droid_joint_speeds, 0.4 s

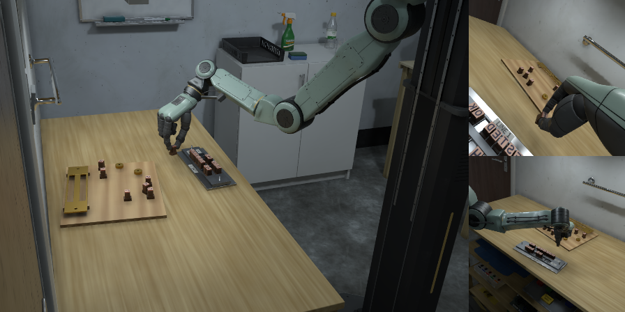R joints 54 33 73 45 -93 -69, 560 -391 80, 12 9 -99, 91 39 15, 1, tips 20 41 149, 21 71 150, 8 53 81, -13 49 72. Torso joints 623. Base. Camera 795 1110 774, -26 -86 -43, -96 26 4

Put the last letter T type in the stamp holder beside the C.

[0.40, -0.42, 0.63, 0.10, -0.09, 0.42, 1.00, 0.000, 0.000, 0.000, 0.000, 0.000, 0.000, 0.000, 0.002, -0.010, 0.000, 0.003, -0.008, 0.000, 0.000, 0.000, 0.000]
